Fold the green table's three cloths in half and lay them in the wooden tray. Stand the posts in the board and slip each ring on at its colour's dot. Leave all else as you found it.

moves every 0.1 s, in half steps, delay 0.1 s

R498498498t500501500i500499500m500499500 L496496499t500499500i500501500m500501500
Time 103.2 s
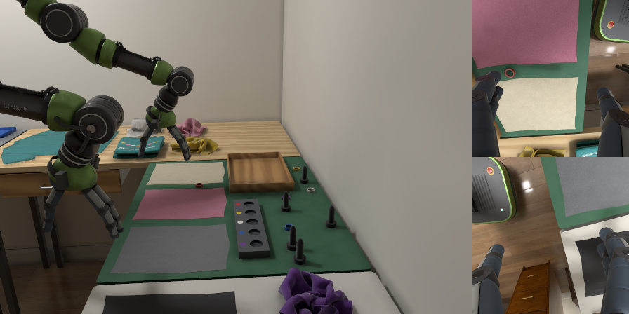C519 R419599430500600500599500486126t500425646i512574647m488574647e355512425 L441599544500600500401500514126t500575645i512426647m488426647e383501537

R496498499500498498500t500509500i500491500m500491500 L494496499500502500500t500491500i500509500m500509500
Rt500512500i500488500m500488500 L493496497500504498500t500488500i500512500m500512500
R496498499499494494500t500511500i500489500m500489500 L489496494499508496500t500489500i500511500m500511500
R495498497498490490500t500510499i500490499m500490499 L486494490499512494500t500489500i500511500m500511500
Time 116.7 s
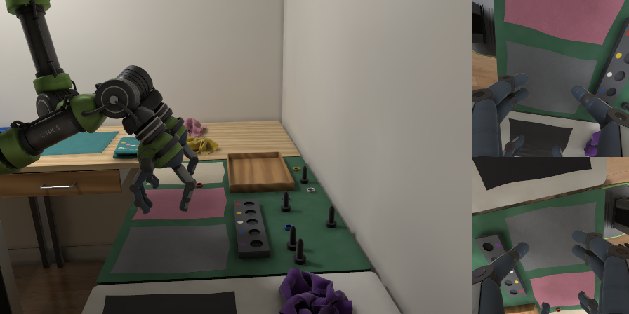C519 R460593440500600500400500506059t500461646i512537646m488537646e361562429 L458593474500600500599500514059t500538645i512463647m488463647e376559524

R498554500e500554500 L498554502e500554500
R498552500e500554500 L498552502e500554500
R498552500e500554500 L496552503e500554500
R498552500e502554500 L496552501e500554500
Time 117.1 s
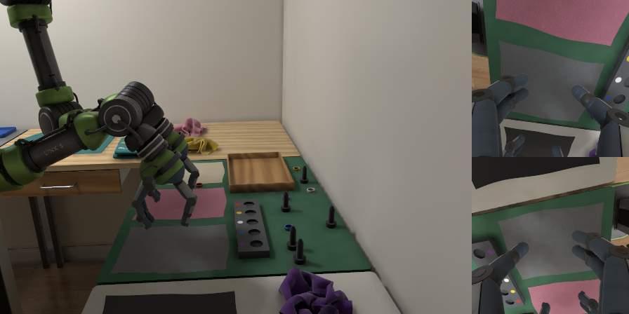C519 R460603440500600500400500506059t500461646i512537646m488537646e361573429 L458602474500600500599500514059t500538645i512463647m488463647e376570524

R498552500e502554500 L498552500e502554500
R498548500e502554500 L498548500e502554498
R498538502e506554501 L498538500e504552497
R498526502e504540501 L498526500e504538497
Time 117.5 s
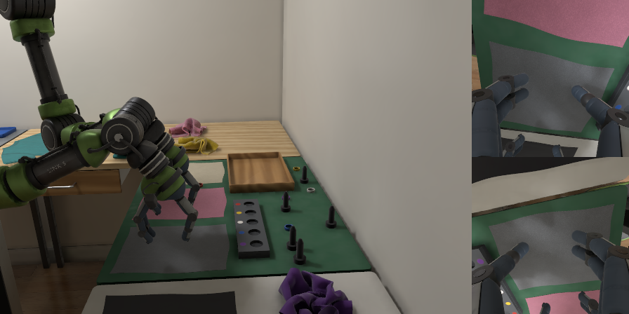C519 R460611440500600500400500506059t500461646i512537646m488537646e361582429 L458611474500600500599500514059t500538645i512463647m488463647e376579524

hold
hold
hold
R498504500 L498504502
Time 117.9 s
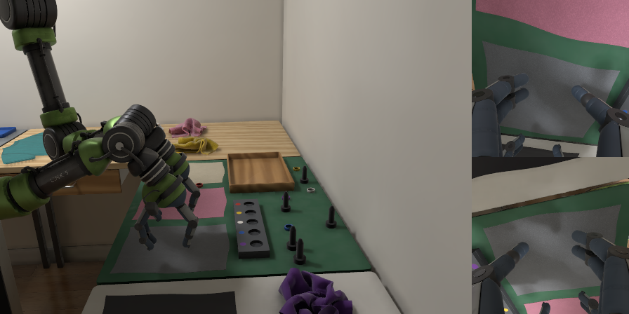C519 R460613440500600500400500506059t500461646i512537646m488537646e361584429 L458613473500600500599500514059t500538645i512463647m488463647e377581524

R498508500 L498508502
R498514500 L500516502
R498522500498500500500 L500522502
R498528500 L500530500
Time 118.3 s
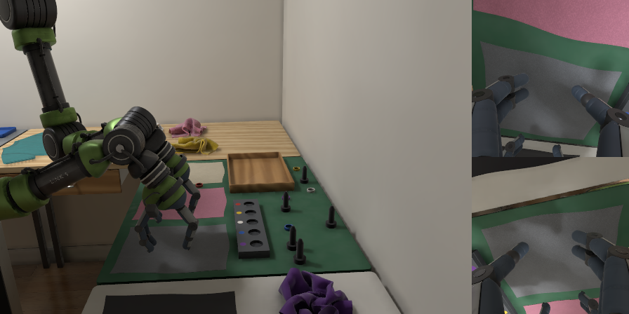C519 R460615440500600500400500506059t500461646i512537646m488537646e361584429 L458615474500600500599500514059t500538645i512463647m488463647e376581524

R500532500 L500534500
R500534500 L500534500
R500530500 L500532502
R498524500 L500524502
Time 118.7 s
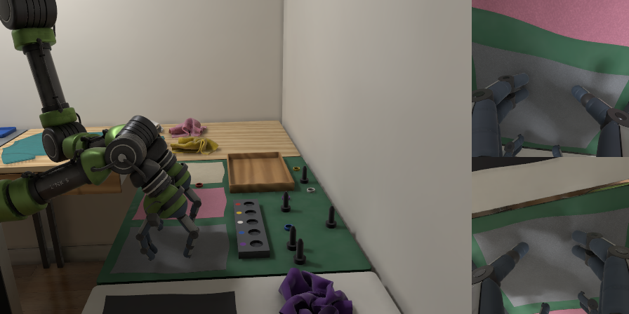C519 R460620440499600500400499506059t500461646i512537646m488537646e360584429 L459620473500600500599500514059t500538645i512463647m488463647e376582525

R498516500500500498500 L500516502
hold
L498504500
hold
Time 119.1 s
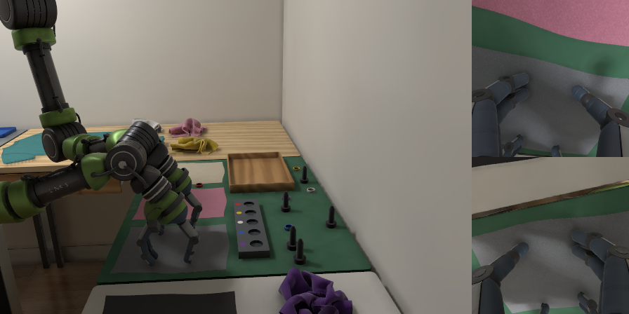C519 R460623439500600500400500506059t500461646i512537646m488537646e359584428 L459623474500600500599500514059t500538645i512463647m488463647e375582525

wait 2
R498500500 L498500500
R498502500 L498502500
R498504500 L498504502
R498504500 L498504502
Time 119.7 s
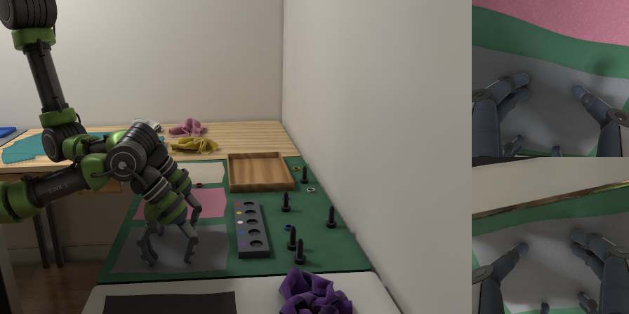C519 R460624439500600500400500506059t500461646i512537646m488537646e359584428 L459624474500600500599500514059t500538645i512463647m488463647e375582525

hold
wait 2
R500502500500500502500 L498502500500500502500
Rm500501500
R500504500499500504500 L500504500501500504500
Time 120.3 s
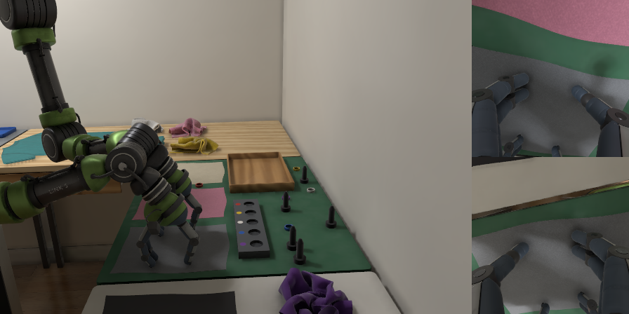C519 R460624439500600500400500506059t500461646i512537646m488537646e359584428 L459624474500600500599500514059t500538645i512463646m488463646e375582525

L500504500499500504500
hold
Lt500501501
L498506500
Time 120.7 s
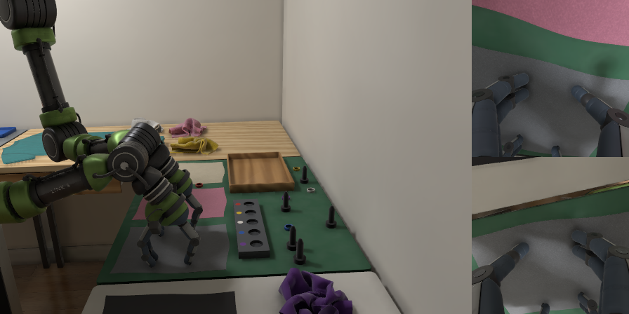C519 R460624439499600499400499506059t500462645i512537646m488538646e360584429 L459624474498600500599502514058t500538645i512463646m488463646e376581525

L498506500500500502500
Lt500502501
hold
Rt500505500i500495500m500495500 Lt500495500i500505500m500505500
hold
Ri500495500m500495500 L496506501t500495500i500505500m500505500
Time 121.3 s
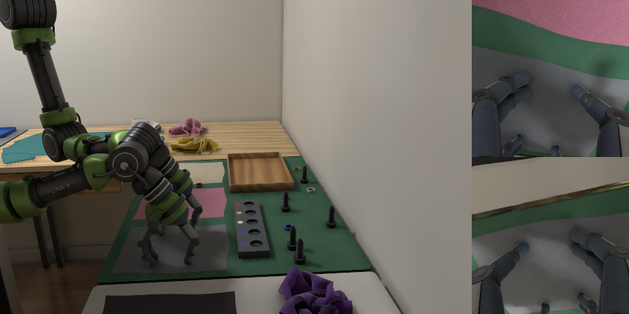C519 R460624439499600499400499506057t500462645i512535647m488536646e360584429 L459624474499600500599501514055t500537646i512464646m488465646e376581525

Rt500505500i500495500m500495500 Lt500495500i500505500m500505500
Ri500495500m500495500 Lt500495500i500505500m500505500
Rt500500501i500495500m500495500 Lt500499500i500505500m500505500
Ri500495500m500495500 Li500505500m500505500
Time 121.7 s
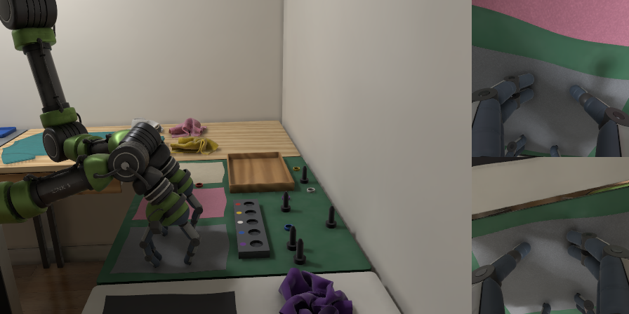C519 R461624439499600499400499506050t500464645i512530647m488531647e360584429 L459624474499600500599501515048t500536646i512470647m488470647e376581525

R494506501i500495500m500495500 Li500505500m500505500
Rt500501500i500495500m500495500 Lt500499500i500505500m500505500
R496506501501500504500t500501500i500495500m500495500 Lt500499500i500505500m500505500
Ri500495500m500495500 Li500505500m500505500
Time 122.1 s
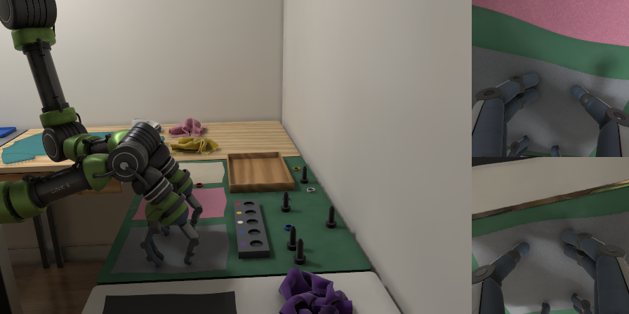C519 R460624439499600499400499506045t500462646i512524647m488525647e360584429 L459624474499600500599501514044t500537645i512476647m488476646e376581525

Ri500495500m500495500 Lt500499500i500505500m500505500
Rt500501500i500495500m500495500 Li500505500m500505500
Ri500495500m500495500 Li500505500m500505500
Ri500495500m500495500 Lt500499500i500505500m500505500
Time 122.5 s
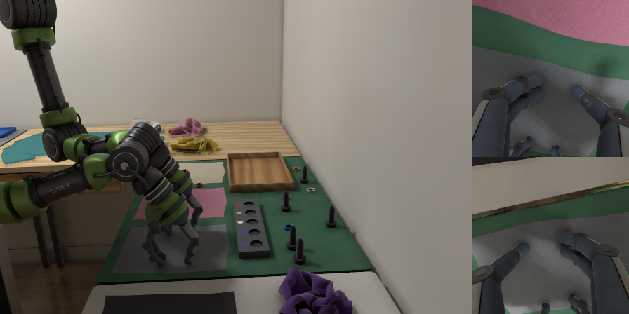C519 R460624439499600499400499506040t500462646i512518647m488519647e360584429 L459624474499600500599501514039t500537645i512482647m488482647e376581525

Ri500495500m500495500 Li500505500m500505500
Ri500495500m500495500 Li500505500m500505500
Ri500495500m500495500 Lt500500501i500505500m500505500
Ri500495500m500495500 Li500505500m500505500
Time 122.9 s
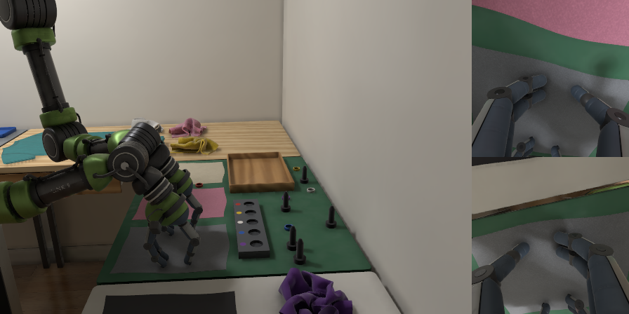C519 R460624439499600499400499506034t500462645i512513647m488514647e360584429 L459624474498600500599502514033t500537645i512487647m488487647e376581525

Ri500495500m500495500 Li500505500m500505500
Rt500501500i500495500m500495500 Li500505500m500505500
Ri500495500m500495500 Li500505500m500505500
Ri500494500m500495500 Li500505500m500505500
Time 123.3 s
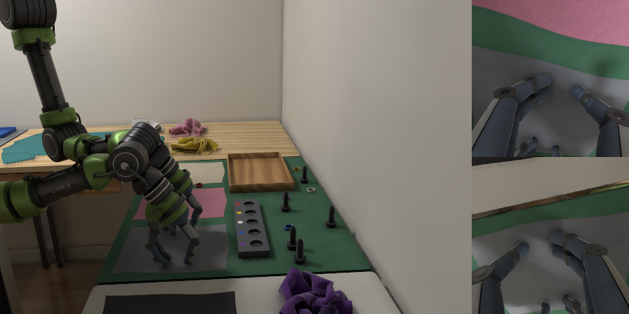C519 R460624439498600499400498506030t500461645i512508647m488508647e360584429 L459624474499600500599501514027t500538646i512493647m488493647e376581525

Rt500501500i500494500m500494500 Li500505500m500505500
Ri500499499m500494499 Lt500499500i500503500m500503500
Rt500501500i500498499m500498499 Lt500487497i500508496m500508496
Rt500512498i500490495m500491495 Lt500476494i500515492m500515492
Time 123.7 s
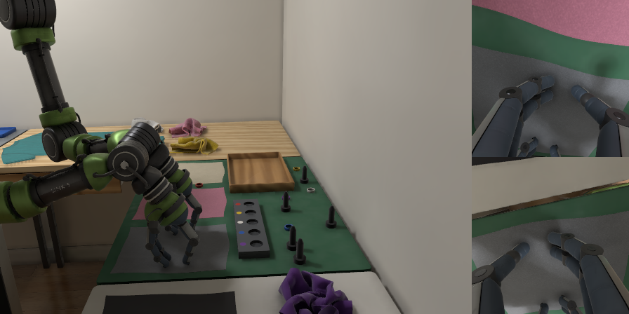C519 R460624439497600499400497506026t500462645i512505647m488506647e360584429 L459624474499600500599501514023t500538646i512497647m488498647e376581525

Rt500523494i500483492m500483491 Lt500468489i500520488m500519488
Rt500530490i500479488m500479488 Lt500475491i500517491m500516491
Rt500525491i500483491m500483491 Lt500483493
Rt500516494i500489495m500488495 Lt500484495m500511495
